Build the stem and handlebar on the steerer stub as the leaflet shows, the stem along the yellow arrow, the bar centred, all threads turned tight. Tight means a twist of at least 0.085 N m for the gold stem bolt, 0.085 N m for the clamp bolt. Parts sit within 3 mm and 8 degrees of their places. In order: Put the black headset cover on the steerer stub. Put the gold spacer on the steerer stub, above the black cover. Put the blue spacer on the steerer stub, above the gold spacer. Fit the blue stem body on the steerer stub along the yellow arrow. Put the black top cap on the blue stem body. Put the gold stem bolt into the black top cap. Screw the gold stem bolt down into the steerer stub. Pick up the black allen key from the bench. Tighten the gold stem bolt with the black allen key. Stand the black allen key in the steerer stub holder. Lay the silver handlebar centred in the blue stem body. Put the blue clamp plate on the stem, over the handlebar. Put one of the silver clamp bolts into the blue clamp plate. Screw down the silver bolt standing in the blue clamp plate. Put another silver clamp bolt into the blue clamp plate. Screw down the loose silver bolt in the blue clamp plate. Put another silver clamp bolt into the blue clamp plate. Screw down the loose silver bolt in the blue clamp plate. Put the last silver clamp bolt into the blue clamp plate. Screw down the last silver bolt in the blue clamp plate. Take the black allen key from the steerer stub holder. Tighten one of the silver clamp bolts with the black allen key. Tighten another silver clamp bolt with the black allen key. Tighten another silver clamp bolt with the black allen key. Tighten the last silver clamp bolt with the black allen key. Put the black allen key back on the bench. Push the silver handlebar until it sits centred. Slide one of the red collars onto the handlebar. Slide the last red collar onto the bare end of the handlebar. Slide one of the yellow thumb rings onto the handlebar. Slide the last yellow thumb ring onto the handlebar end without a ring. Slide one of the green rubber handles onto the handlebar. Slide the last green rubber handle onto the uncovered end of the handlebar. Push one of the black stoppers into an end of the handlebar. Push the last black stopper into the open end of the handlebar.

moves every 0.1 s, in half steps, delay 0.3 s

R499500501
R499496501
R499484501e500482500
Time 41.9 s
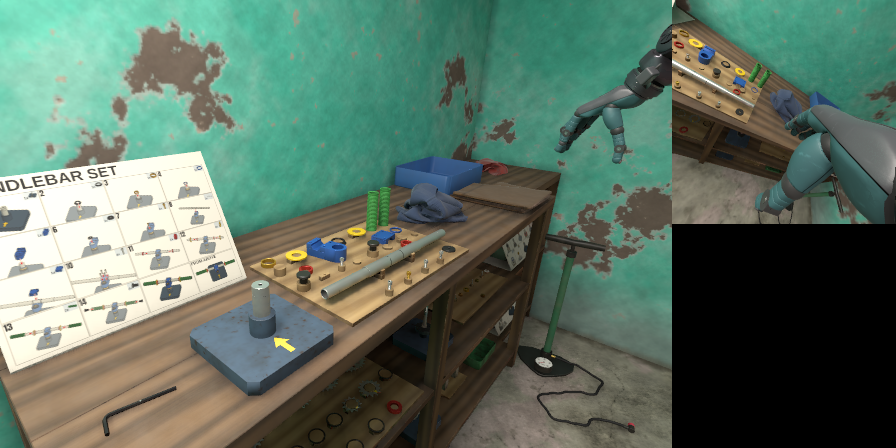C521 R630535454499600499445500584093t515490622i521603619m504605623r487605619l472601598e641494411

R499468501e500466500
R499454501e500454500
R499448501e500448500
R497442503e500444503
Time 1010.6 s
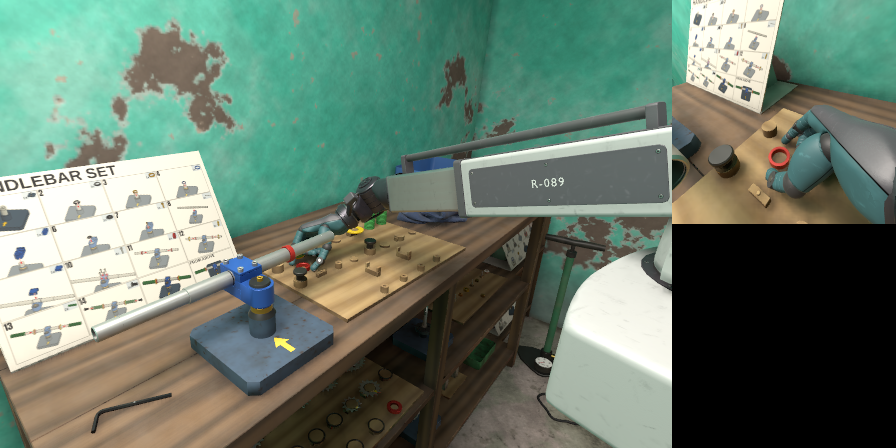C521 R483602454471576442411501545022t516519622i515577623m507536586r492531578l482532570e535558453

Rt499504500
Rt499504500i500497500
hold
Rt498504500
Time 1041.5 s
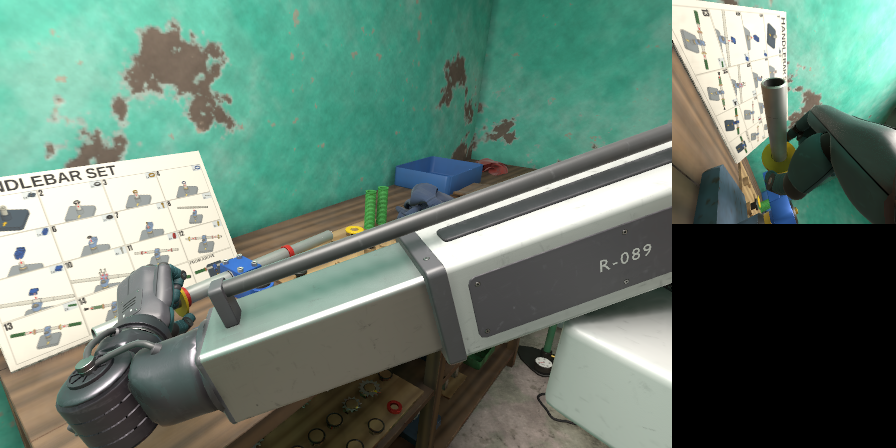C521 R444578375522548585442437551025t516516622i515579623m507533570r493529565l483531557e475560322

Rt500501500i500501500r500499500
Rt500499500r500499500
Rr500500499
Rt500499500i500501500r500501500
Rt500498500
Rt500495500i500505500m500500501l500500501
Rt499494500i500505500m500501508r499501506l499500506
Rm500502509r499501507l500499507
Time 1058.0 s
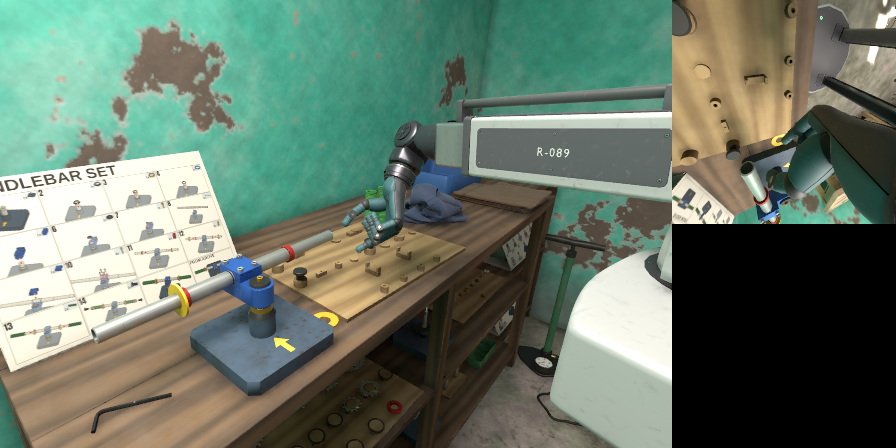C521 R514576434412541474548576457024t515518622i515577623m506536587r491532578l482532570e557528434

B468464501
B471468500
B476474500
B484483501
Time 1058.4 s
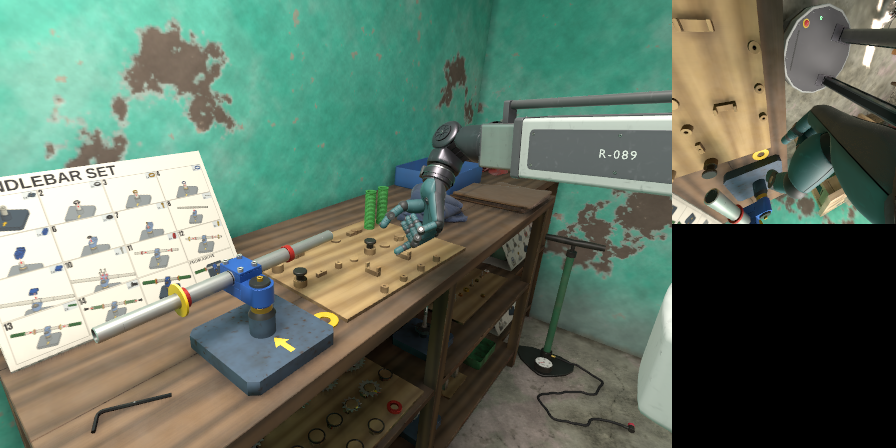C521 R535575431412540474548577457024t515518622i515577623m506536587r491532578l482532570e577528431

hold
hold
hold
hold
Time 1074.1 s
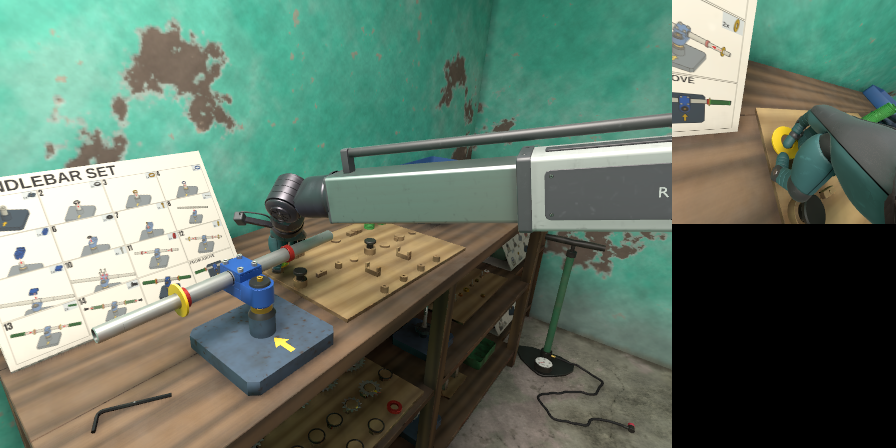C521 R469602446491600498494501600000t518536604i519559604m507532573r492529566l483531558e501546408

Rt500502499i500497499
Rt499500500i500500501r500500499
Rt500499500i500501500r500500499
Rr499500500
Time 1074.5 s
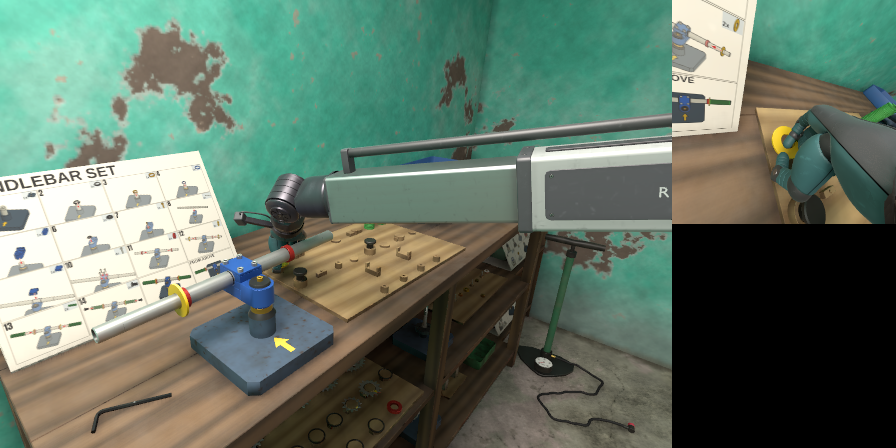C521 R469602446491600498494501600000t518536604i519559604m507532573r492529566l483531558e501546408

R500500503t501498500i500502500r499500500
Rt500498500r500500499
Rt500496500i499504501r500500499
Rt500497500m500501503r500500503l500500504
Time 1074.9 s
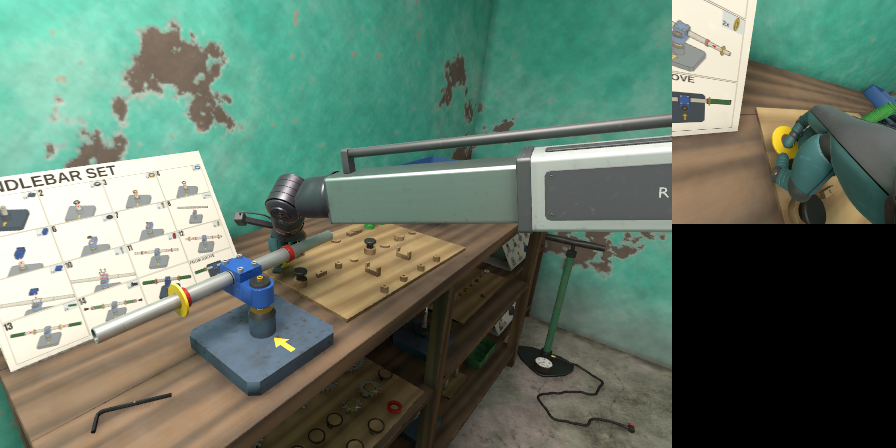C521 R469602446491600498494501600000t518535604i519560604m506532573r492529566l483531558e501546408

Rl500499505
R501500501m500501503
Rm500501503r500501503l500500504
Ri500501500m500501503r500501503
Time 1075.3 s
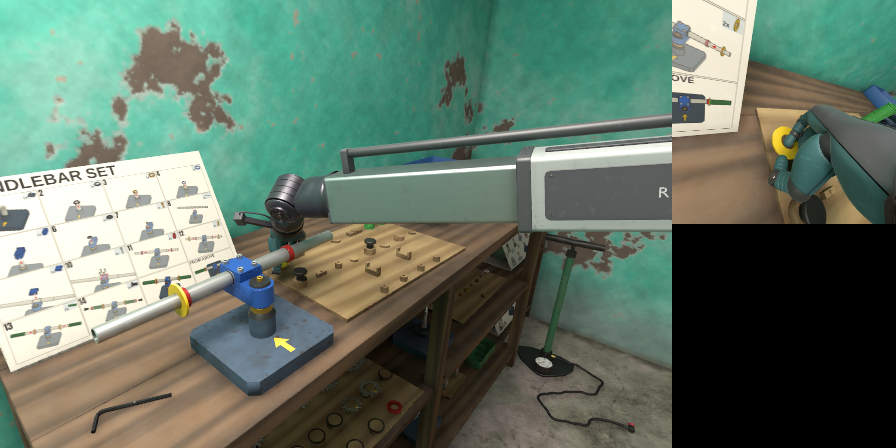C521 R469602446491600498494501600002t518531604i518563604m507533575r492529569l483531561e501546408

R501496501m500501503
R501490501m500501503l500501502
R501484501m500501503r499501502l500501502
R501480501m500501503r499501503l500502504
R501474501m500501503l500501502
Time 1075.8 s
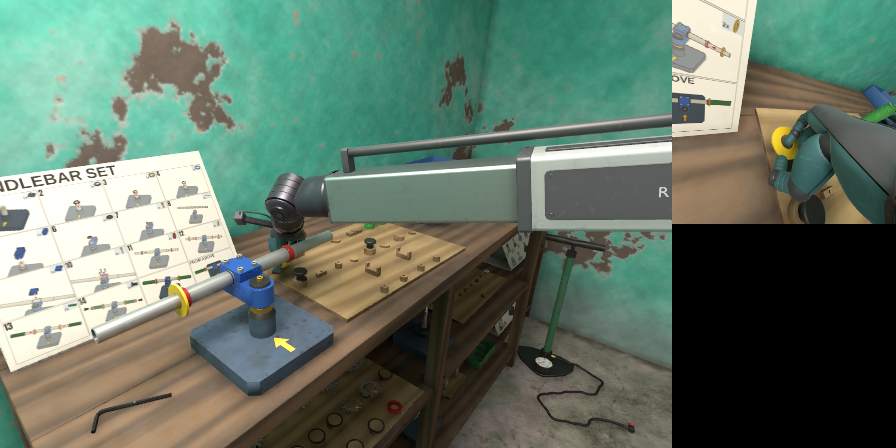C521 R469601446491600498494501600003t518531604i518564605m507534579r492530573l482531565e501546408

R501464501m500501503r500501503l500501502
R501468501m500501503l500501502
Rm500501503
R500498503l500500502
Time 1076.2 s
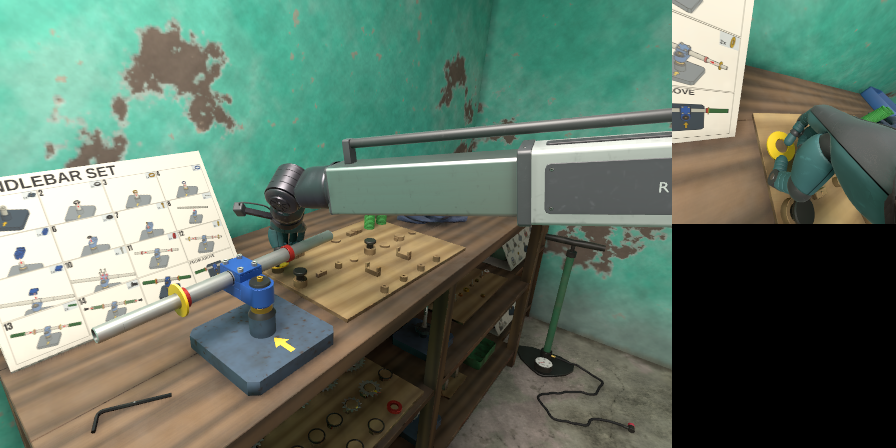C521 R469595446491600498494501600004t518531604i518565605m507535582r491531576l482532568e501540408

Rm500500502
hold
Rt500499501i500501502
Rt500494507i498509510
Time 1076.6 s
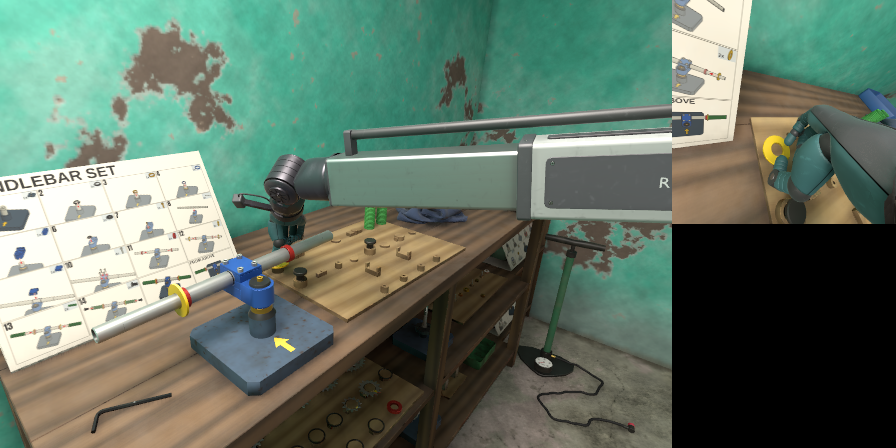C521 R469594446491600498494501600004t518531604i518565605m507536586r491532578l482532570e501539408

Rt501481515i497524515m500500501
Rt498467517i498532512
Rt498469511i499527504
Rt499478503
Rt500488500i500507499
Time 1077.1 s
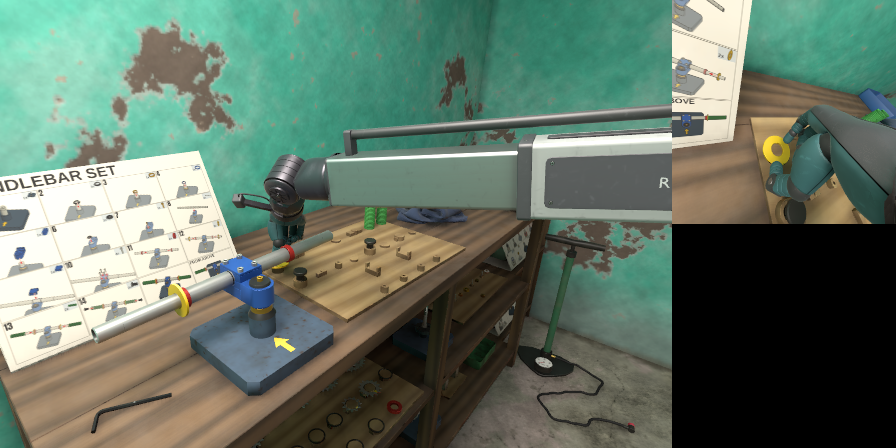C521 R469594446491600498494501600033t518514618i515587620m507536587r491532578l482532570e501539408

Ri500504499
Rt498497500
R501492504496496501500t498505500i500498501
R504482510487490501500t498509500i500494502
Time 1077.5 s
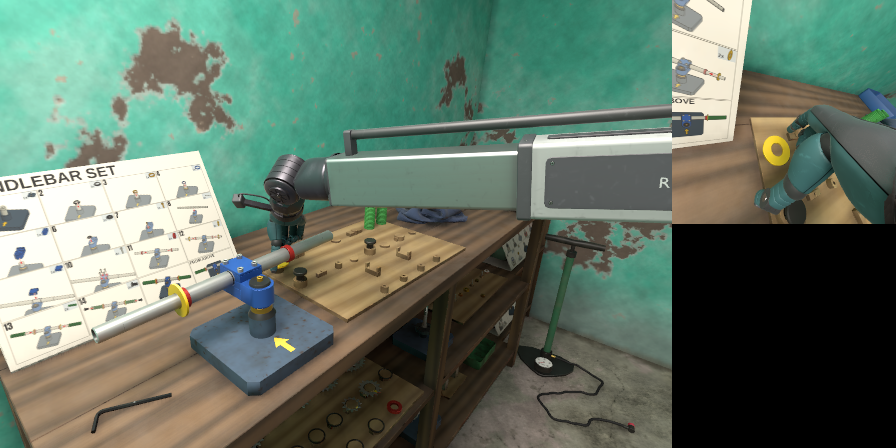C521 R469594446491600498494501600064t517490622i515603619m507536587r491532578l482532570e501539408

R507474516482482501500t499512500i500491503
R506470519477478502500t500511500i500490503
R508474520477476508500t500510500i500489502
R506482519480474513500t500504500i500495501
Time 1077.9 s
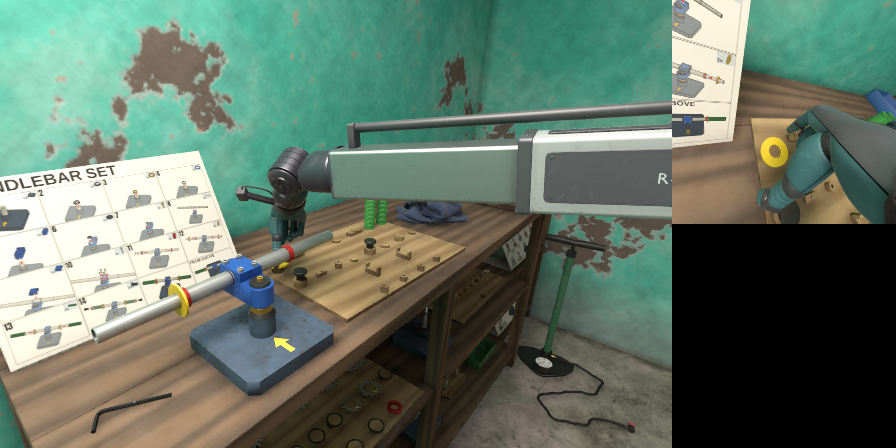C521 R470590447491599489486509599054t515498622i515598620m507536587r491532578l482532570e503534413

R507492516484474518500t500502500i500496501
R508496514487474521500t500501500i500498501
R507498513488476522500
R505500511487478521500t500502500
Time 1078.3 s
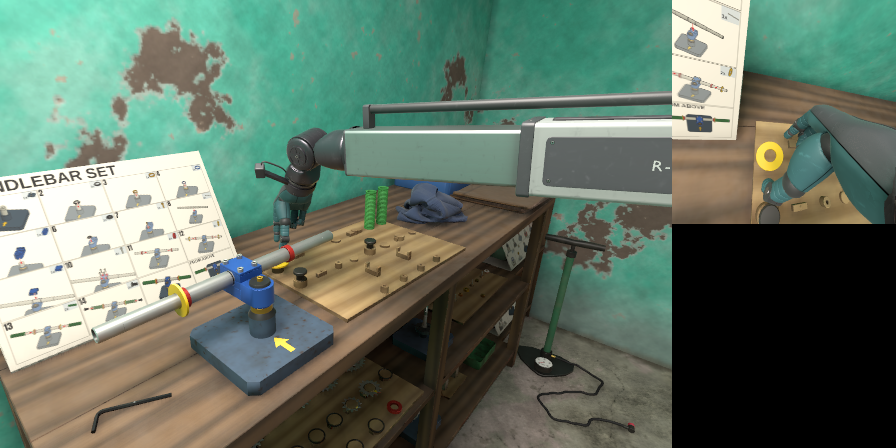C521 R471586450486595473467521592041t515506622i515589622m507536587r491532578l482532570e511530425

R507502513489478521500t500502500i500495501m500500499r500499499l501500500
R507504513489476524500t500499500i500499500m499500500r500499500l501500501
R508506514489476524500
R509508516491478525500t500500499
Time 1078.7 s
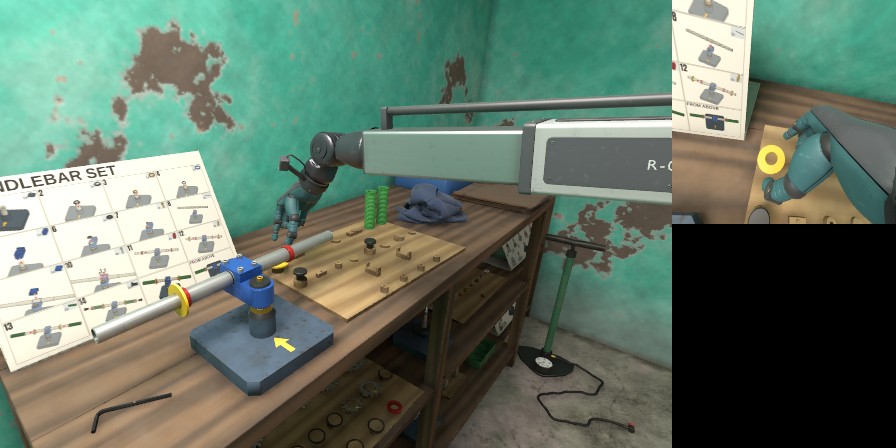C521 R471586452478590462450523583039t515508622i515587623m507536587r491532578l482532570e518532432

R509514516495480530500t500501500r500500499
R509522516500484533500
R505530511502490528500
R499534501502496520500
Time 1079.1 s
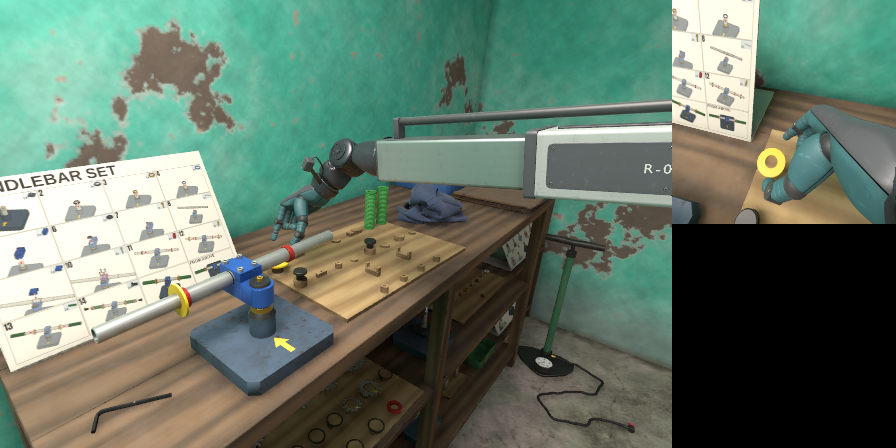C521 R472587455468581452430514570038t515508622i515586623m506536587r492531579l482532571e528540444

R496528496502498511500
R497514497
hold
hold
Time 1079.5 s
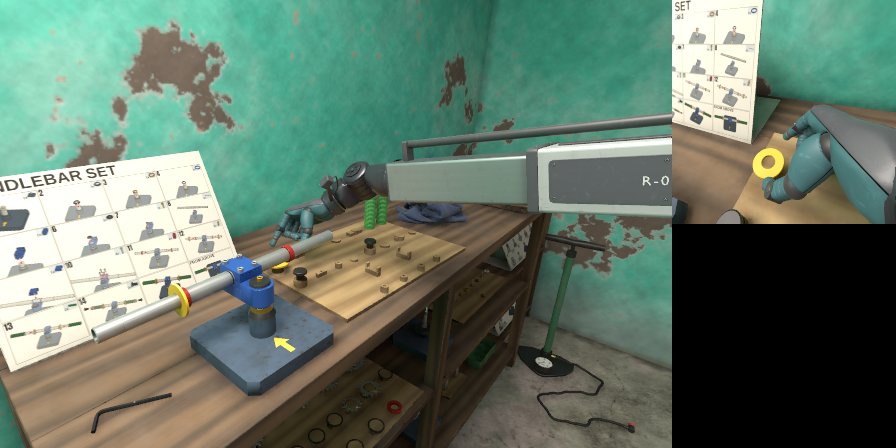C521 R472594455458577452426501567038t515508622i515586623m506536587r492531578l482532570e532551445

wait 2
R497508494
R491520487
R486524485
R488522487
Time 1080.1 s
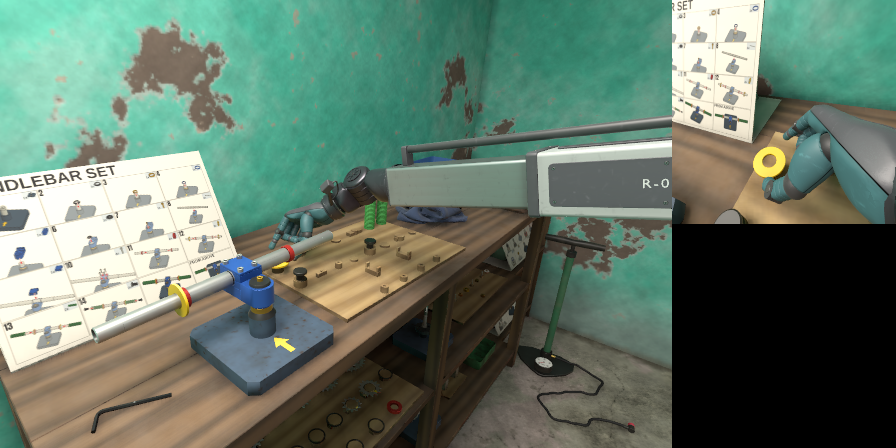C521 R472594455457576452426501567038t515508622i515586623m506536587r492531578l482532570e532552445

R495512491499500501500
hold
R501500501
Rt500501500i500498500
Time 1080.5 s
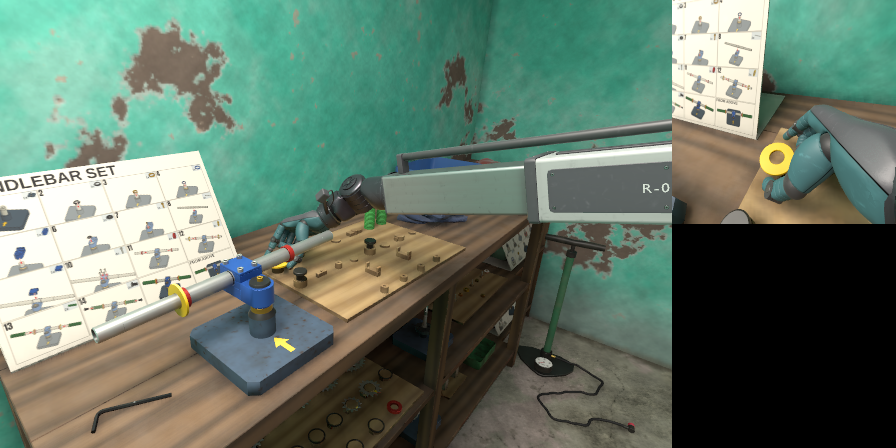C521 R469599452457576452426501567038t515508622i515586623m506536587r492531578l482532570e530556442

Rt500504500i500494500
Ri500495500
Rt500504500i499494500
Ri499493500
Rt500502500
